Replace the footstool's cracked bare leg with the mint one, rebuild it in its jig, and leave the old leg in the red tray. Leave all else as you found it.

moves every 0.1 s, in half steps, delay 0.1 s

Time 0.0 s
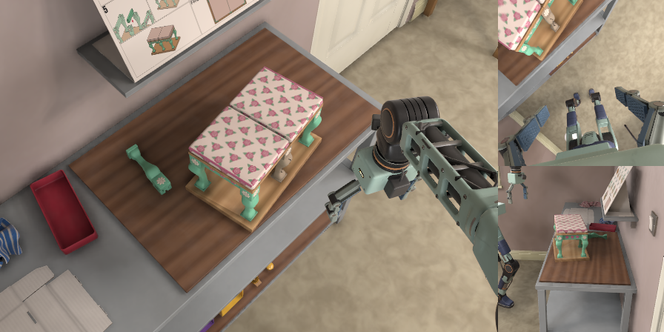C559 R560714358501600500594500533138e572617275

hold
B500499501
B500497503
B501494505
B501490508
B501487511
B501484514
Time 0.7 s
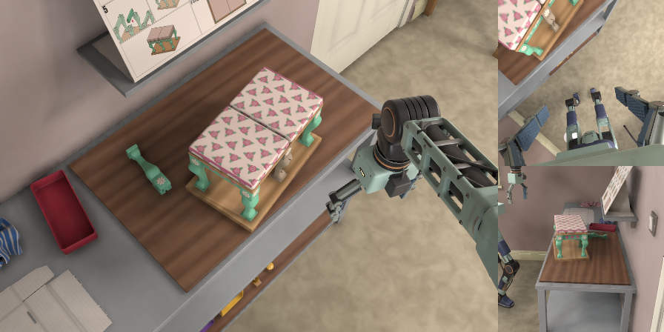C559 R560714358501600500594499534138e574617276

B502481516
B503478519
B503476521
B503474523
B503472525
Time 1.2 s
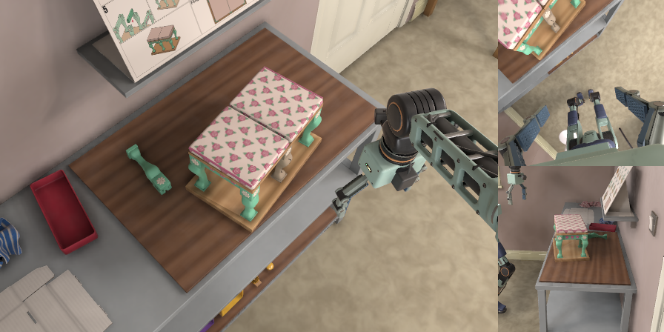C559 R563714362501600500591499540138e582617281

B503469527
B503467528
B504465529
B504464531
B504463532
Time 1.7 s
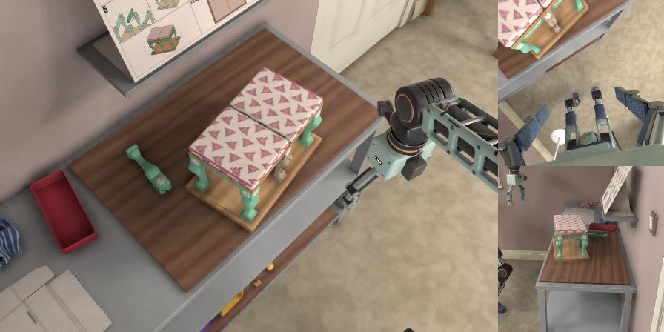C559 R567714367501600500587499550138e595617288

B505462533
B505462534
B505461534
B504461534
B504461534
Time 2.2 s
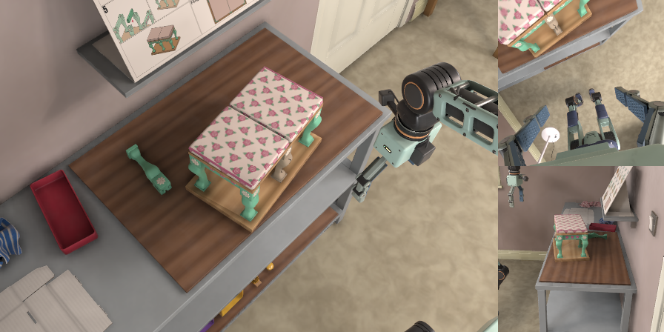C559 R571714374501600500580499560138e608617299

B504462533
B505462533
B505463532
B504464531
B504465530
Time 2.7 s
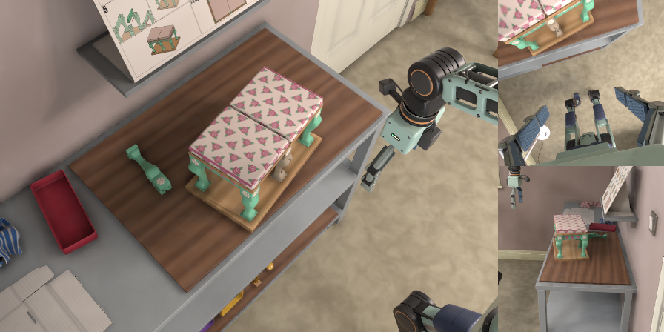C559 R575714381501600500572499570138e621617312

B504467529
B503469527
B503471526
B503473524
B503476521
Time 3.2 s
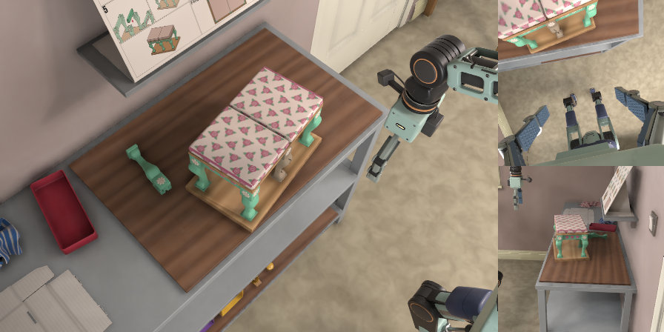C559 R577714388501600500564499577138e630617324

B502478518
B502481516
B502484514
B501487512
B501490509
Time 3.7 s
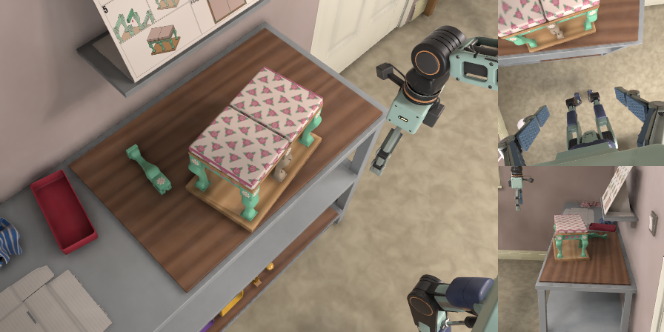C559 R578714393501600500558500581138e635617333

B500493506
B500496503
hold
hold
hold
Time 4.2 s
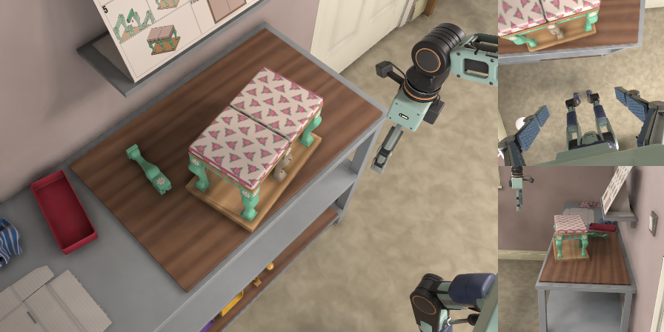C559 R578714394501600500557500582138e637617335

R489506512504502502460
R474512526509504505460
R462518536518512516460
R457518539527522530460
R463514537531526539460
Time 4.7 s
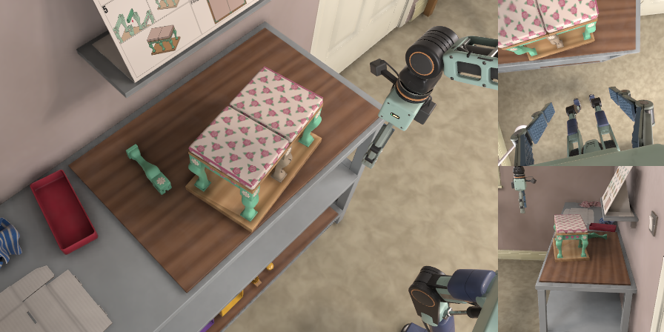C559 R574716397498600505559497581121e635617336

R466512535531526545460
R467512532528528547468
R469512532526528548500
R474510526518522542500
R481508518511514532500
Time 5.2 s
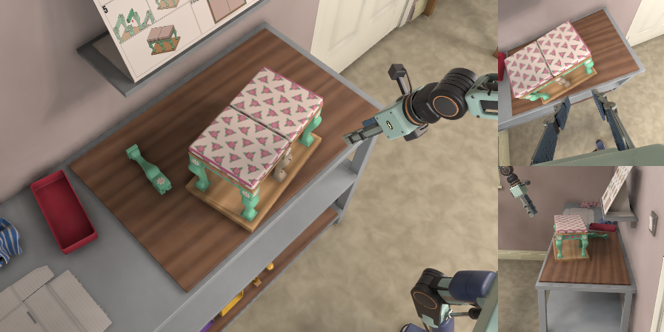C559 R563721408464585538578506562053e644615331

R484508518507512528500
R487508518509514527500
R487508518506512526500
R485508517503510526500
R485510517501508527500e484504528
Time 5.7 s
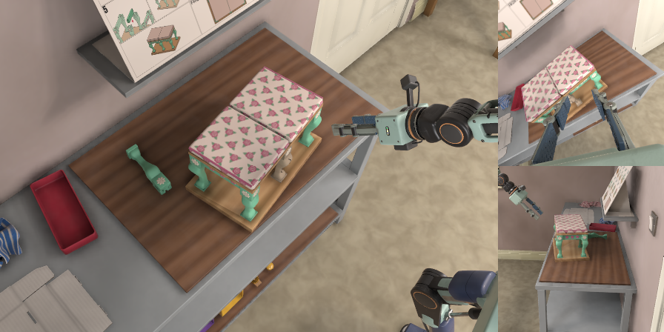C559 R559723413448570550582523552053e642616333

R484510515501508527500
R486512521499512531500
R479518525496514547500
R478526533491516559500
R482532535484514567500
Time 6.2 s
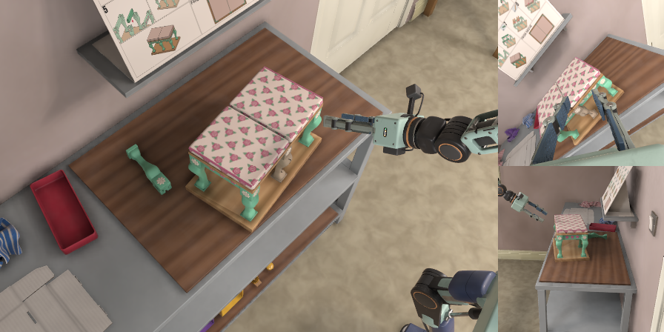C559 R554727419435551556576549544053e634618344

R489536527478512572500
R497542515473510575500
R503546500469508576500
R514554486465506574500
R519552479466504563500
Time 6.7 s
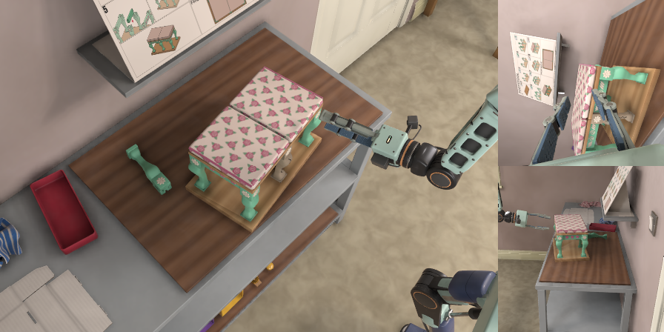C559 R551738424419515557531593519053e618640378

R513540484477504539500
R499526493487502516500
R484516505
R477510513
R480504513
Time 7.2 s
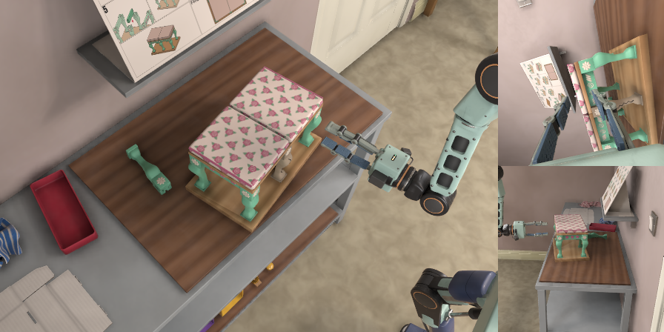C559 R553747421419500558500600500053e616661395

R486500508
R492500506
R497500503
hold
hold
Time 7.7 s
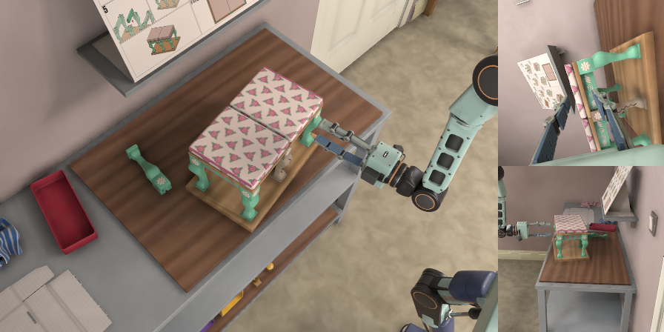C559 R549748424418500558500600500053e615661395

hold
R491496508
R481492518
R472492523
R469496522
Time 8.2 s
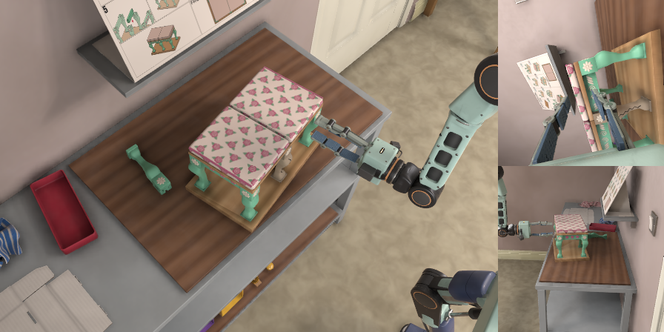C559 R547747426419500558500600500053e615660394

R471498521
R478500518
R489502509
hold
hold
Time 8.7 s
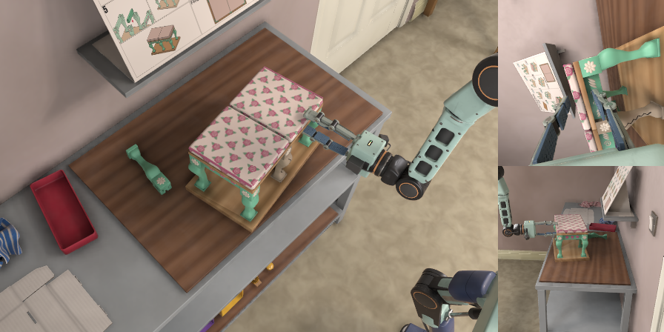C559 R541746430418500558500600500053e614660394

R500500500500500500460
R500500500500500500460
R500500500500500500460
R500500500500500500460
hold
hold
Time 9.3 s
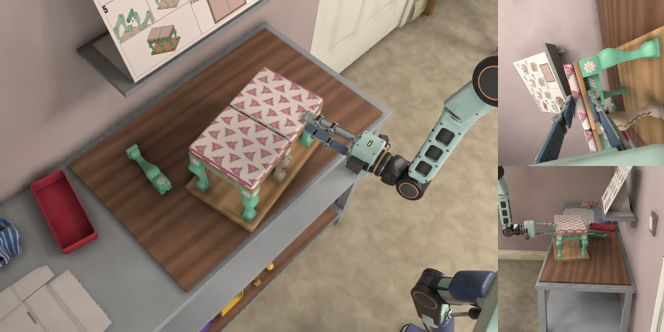C559 R541746430418500558500600500032e614660394

hold
hold
R500486500
R500472500
R506462501
R515464506
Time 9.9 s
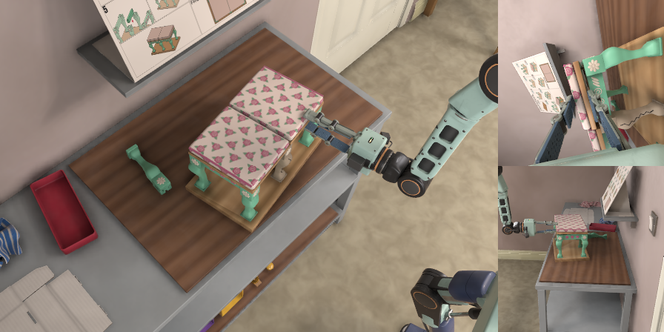C559 R541743430418502558502600499032e615657392

R538476515
R566488524503504503500
R594494534501510504500
R611498539501514504500
R622498543501516502500
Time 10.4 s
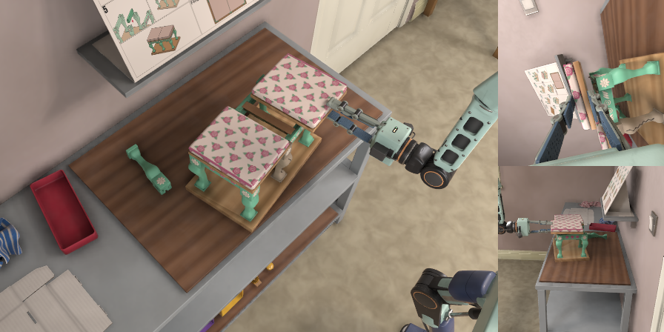C559 R558739436421501561500600499032e623651392

R623500545501516502500
R612504541501514502500e542508517
R596516533503512503500
R567542523503508500500
R541570516
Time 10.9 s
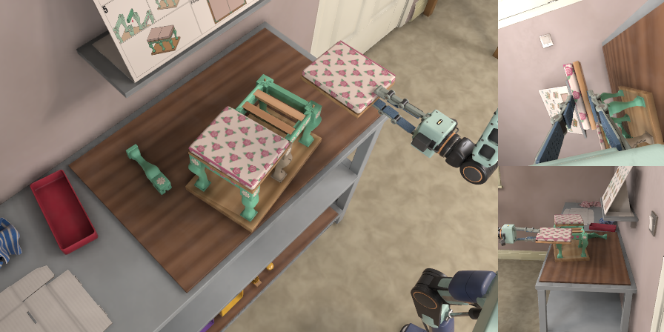C559 R588742447429500570500600500032e636652397

R516598507
R504620502
R500626500
R499624498e488630533
R499606498
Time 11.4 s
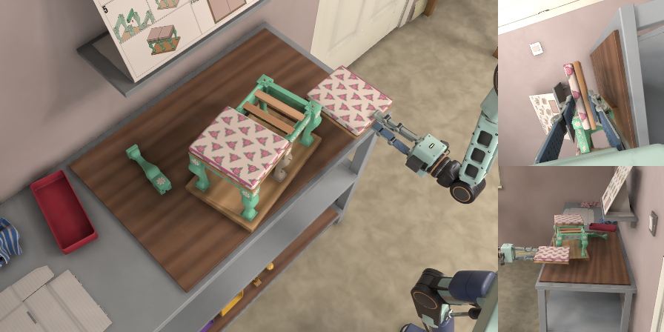C559 R591771448429499571500600500032e638681411

R499584498
R502550499
R502526499
R500510500
hold
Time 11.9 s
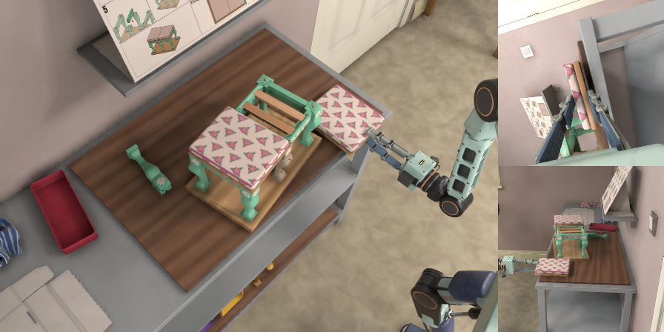C559 R591788448429501571501600500032e636701414

hold
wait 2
R500500500503500503500
R500502500
R500506500
R500508500
